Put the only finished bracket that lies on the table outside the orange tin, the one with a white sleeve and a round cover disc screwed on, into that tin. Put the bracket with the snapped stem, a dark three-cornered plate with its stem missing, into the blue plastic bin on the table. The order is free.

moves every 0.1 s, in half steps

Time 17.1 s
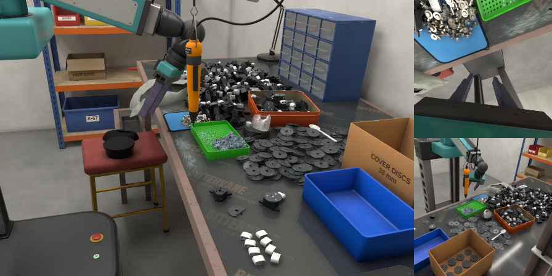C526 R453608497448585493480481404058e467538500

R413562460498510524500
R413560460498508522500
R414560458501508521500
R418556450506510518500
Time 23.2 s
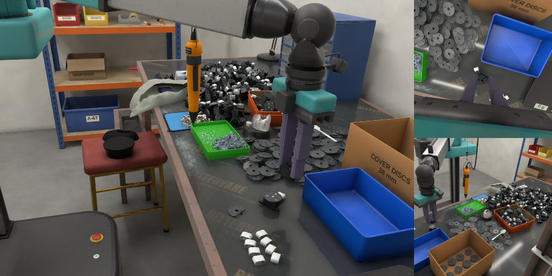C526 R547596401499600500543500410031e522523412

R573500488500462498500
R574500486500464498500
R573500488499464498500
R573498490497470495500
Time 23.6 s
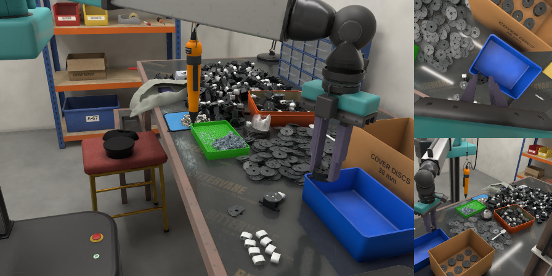C526 R562596398500600500566500425031e538523409

R569498489498478493500
R552500490498488493500
R533500494498496493500
R515498498497500495500
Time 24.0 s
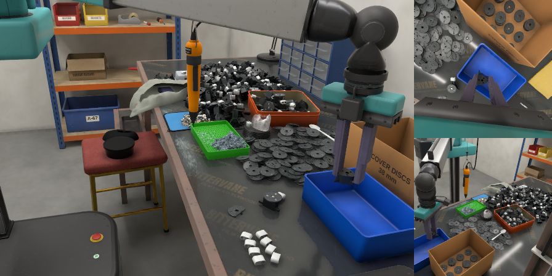C526 R572596396505600498571495430031e546523408

R504498499499500498500
hold
hold
R500520500
R500542500499500498500
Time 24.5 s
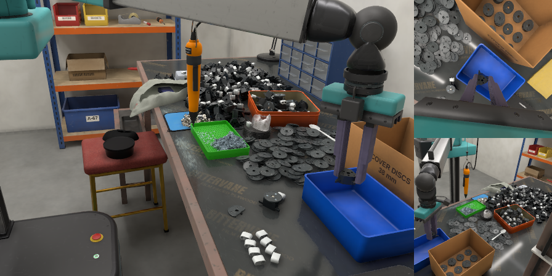C526 R572597396505600498571495430031e546525408

R500564498
R500572498499500496500
R502562499499500496500
R500544500499500498518
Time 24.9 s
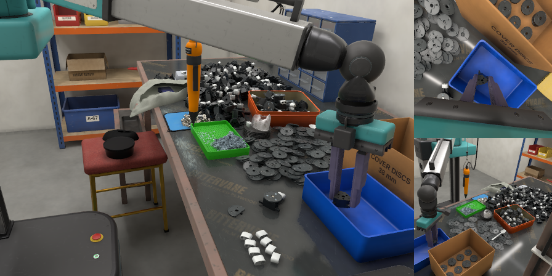C526 R573611396508600497571492430031e544537408

R500522500499500498500
hold
hold
hold
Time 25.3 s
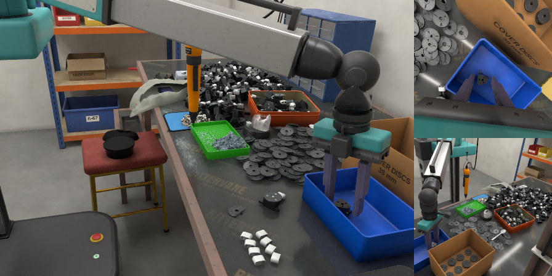C526 R573614396509600496571491430049e544539409

hold
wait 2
R500480500500500502500
R498458501501500504509
R487434503504500507500
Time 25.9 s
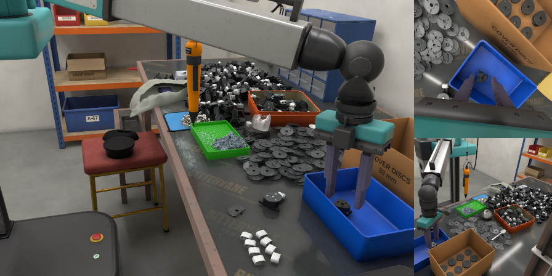C526 R572610396508600497571492430049e544536409

R469424507506498510500
R439440511504496509500
R416464516502494509500
R403486517
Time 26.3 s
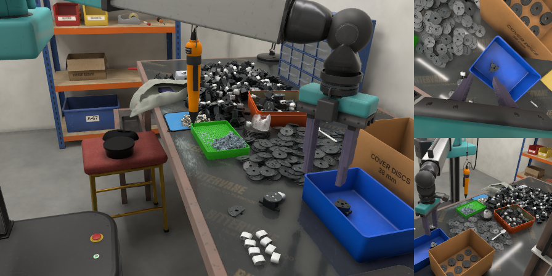C526 R558597399501600499573499432058e537524409

R401498516501494502500
R407518516501494502500
R422536513501494502500
R455548507
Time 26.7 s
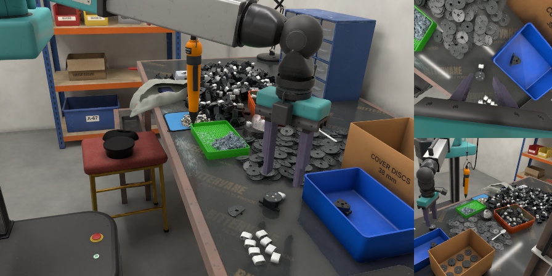C526 R540602402500600500576500435058e519527412

R483548502
R498538500
R502522500
R502508500
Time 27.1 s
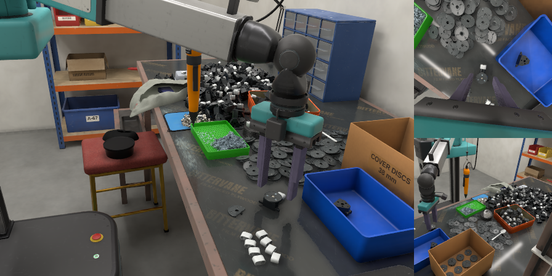C526 R539609402500600500576500435058e517534412

hold
hold
R498512500
R496524499
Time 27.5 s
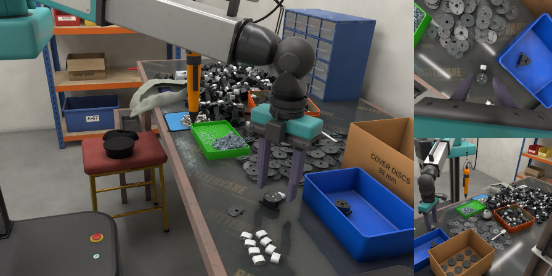C526 R539610402500600500576500435058e517535413

R496526499
R498522500
R498512500
hold
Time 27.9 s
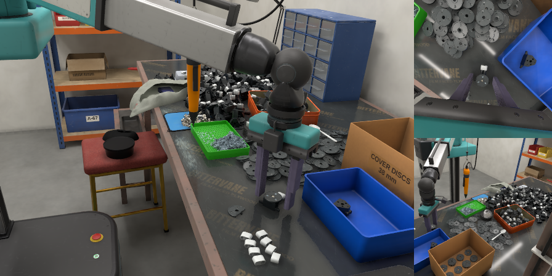C526 R538614402500600500576500435058e517539412

R500500500
R500500502498500500460
R500500502498500500460
R500500500500500500460
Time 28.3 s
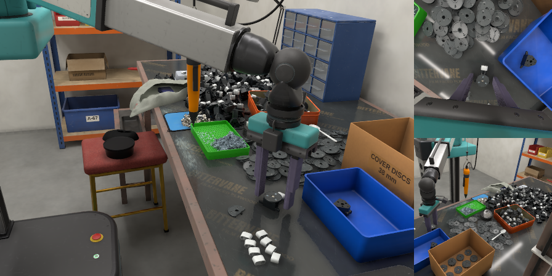C526 R538614402500600500576500435058e516539413

hold
hold
R500500500500500500460
R500500500500500500490
R500500500500500500490
R500500500500500500490
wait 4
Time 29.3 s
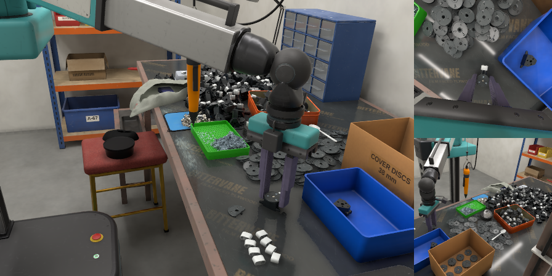C526 R538614402500600500576500435036e516539413

R497478503
R486456507
R458444518501504502500
R427446529504508507500
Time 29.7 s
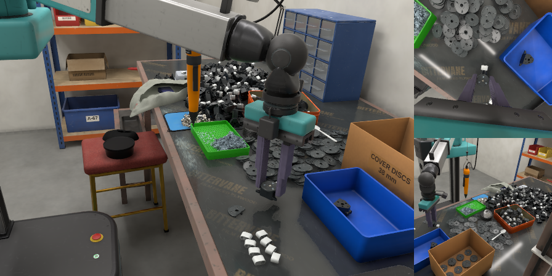C526 R534607404499600500576501434036e512532414

R405462540506510510500
R398480544505510512500
R395492548503510511500
R393496547503510511500
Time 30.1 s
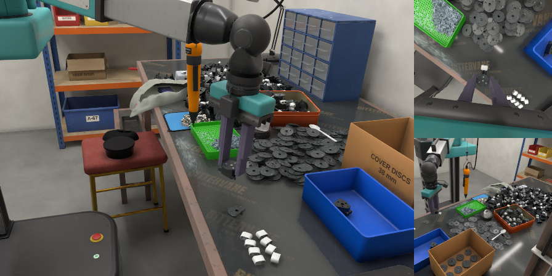C526 R513601413493600503570508429036e496527421

R395500548505510512500
R397504550505510514500
R398512553505510514500
R398518555504512516500
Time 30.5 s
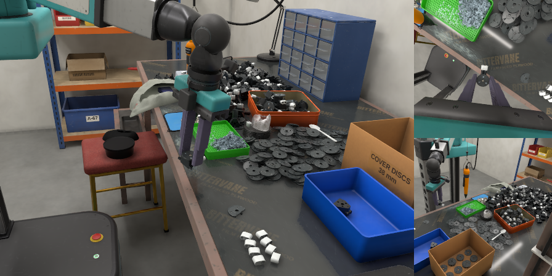C526 R491602423485599507564515424036e479528429

R403528558506512518500
R409536559506512518500
R414544561504514517500
R420550564502514517500
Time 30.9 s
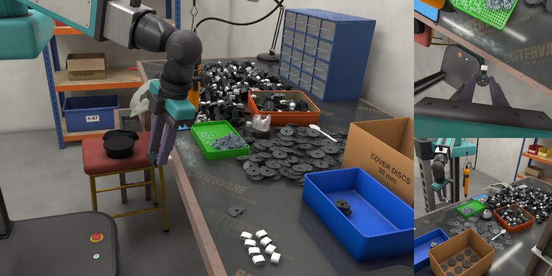C526 R470610436474596512554525419036e467536438

R427556568500514516500
R435562570498514516500
R441564572494514515500
R445564573493512513500
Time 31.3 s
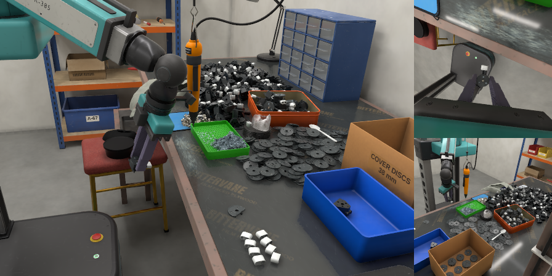C526 R456623451464593513542528414036e459548450

R446564573491512512500
R450564574489514512500
R451558578486516513500
R452546583484518515500
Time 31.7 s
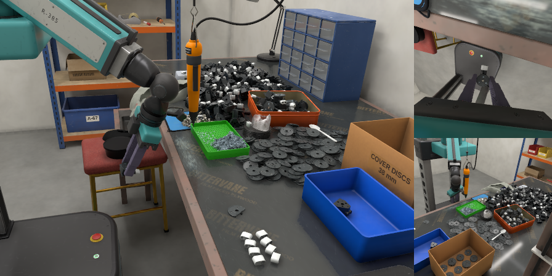C526 R445637467457590509530523408036e454560466

R460518583480520515500
R476488579475520516500
R496452571476520514500
R517424564478520513500
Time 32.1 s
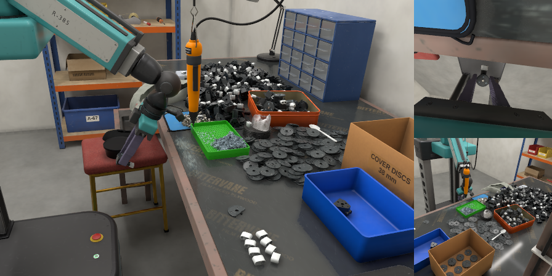C526 R439635484448585499515508401036e455562485

R532408553480516507500
R542404546483514504500
R549406543486512499500
R558410541487512493500
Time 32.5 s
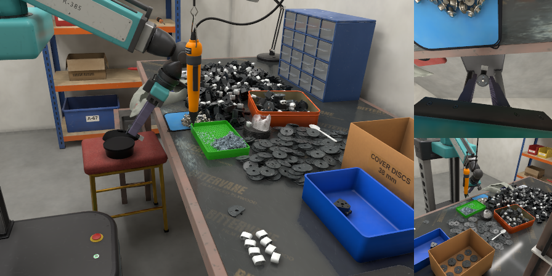C526 R447616495446584493504495400036e463547497

R568416540491512485500
R580424541495510478500
R591434540497508472500
R598442537499508471500
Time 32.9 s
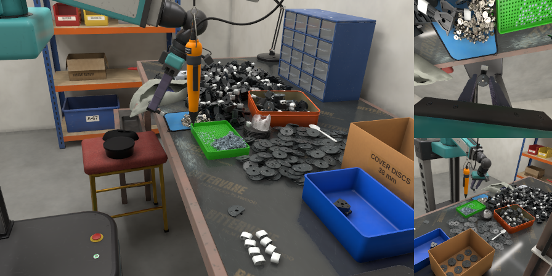C526 R463600503458590492496489401036e469530505

R604450537501508471500
R609458536502508474500
R609464534503506478500
R610470532503506480500
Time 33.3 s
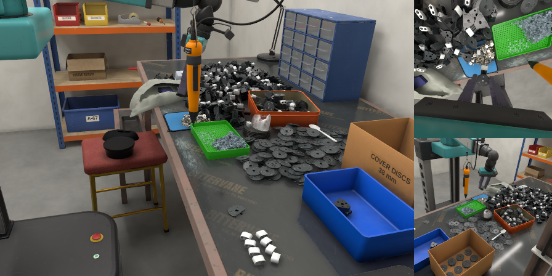C526 R486591511475597495488491401036e479519510

R610474530502506482500
R612478528501504486500
R612482528501504488500
R612486528501504488500
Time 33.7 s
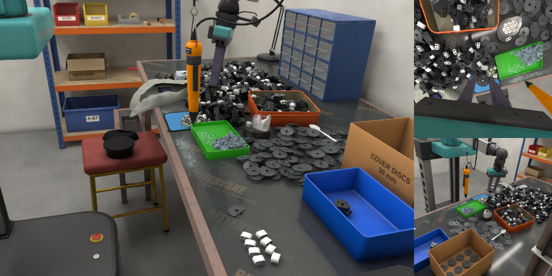C526 R510586517485599496484494402036e496514515

R611488528503506488500
R611488528502506490500
R612488528502504490500
R612492528503504488500
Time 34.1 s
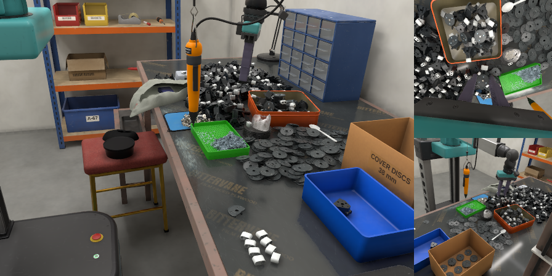C526 R531584523490600498480496402036e516512519

R611498528503504488500
R609502527501504490500
R599508525500504492500
R583512521501504494500
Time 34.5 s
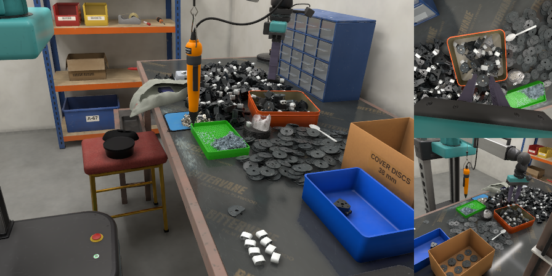C526 R554583529497600499477498403036e534512524

R556510514501502494500
R531506508501502496500
R512504503
hold
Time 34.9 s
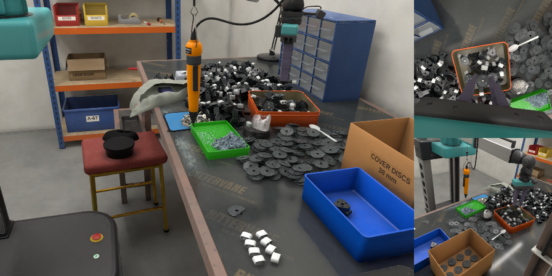C526 R565585531500600500475500403036e541514526

hold
hold
R510500517500494500500
R520504534500488500500
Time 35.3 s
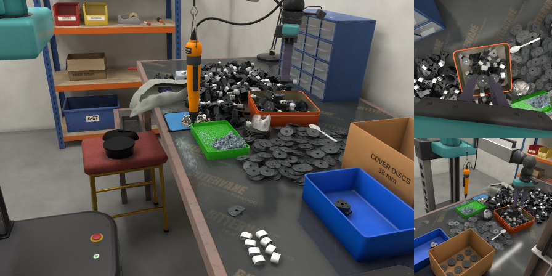C526 R566586534500600500478500402036e541514527

R526506544500478500500
R528508544500470500500
R529516542500466500500
R527526542500464498500
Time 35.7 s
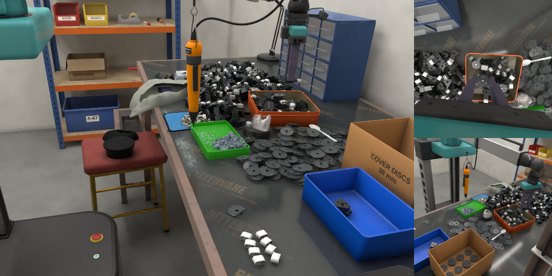C526 R572588542500600500496500400036e548516535

R520540534500464498500
R514550524500468498500
R509558513502480499500
R505558505502490499500
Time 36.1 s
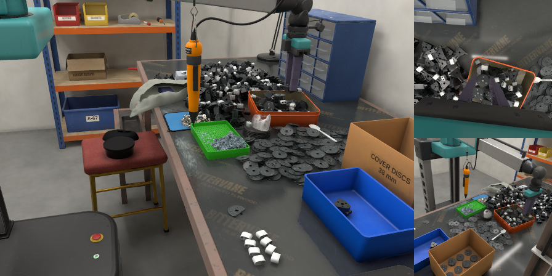C526 R575600547501600500519500402036e551525540

R502546500
R500534500500500500511
R500518500
hold
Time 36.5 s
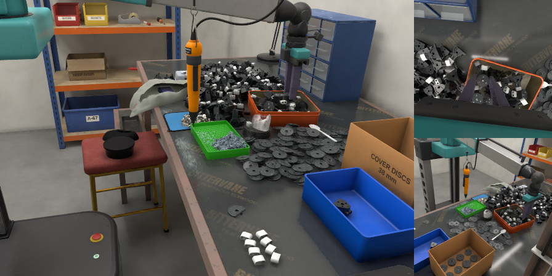C526 R575606547501600501520500402036e551532540

hold
R500500500
hold
hold
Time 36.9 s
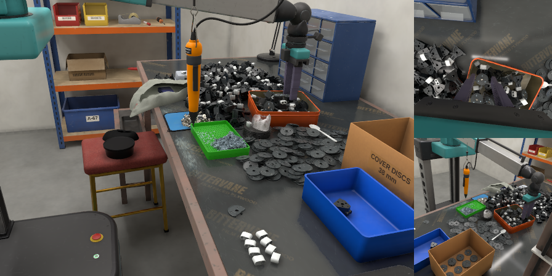C526 R575606547501600501520500402047e551532540

hold
R500480500
R500458500500500500533
R500430500
